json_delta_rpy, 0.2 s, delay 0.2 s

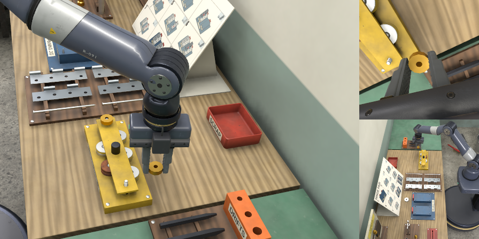R 570 -309 94, -1 0 -100, 98 -20 -1, 28. Base. Camera 367 -879 719, 30 71 -64, 95 -31 10

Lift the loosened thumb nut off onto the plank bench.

{"arm": {"position": {"x": 6.2, "y": -0.9, "z": -27.9}, "rotation": {"roll": 0.0, "pitch": 0.0, "yaw": -21.5}, "grip": 0.00}}
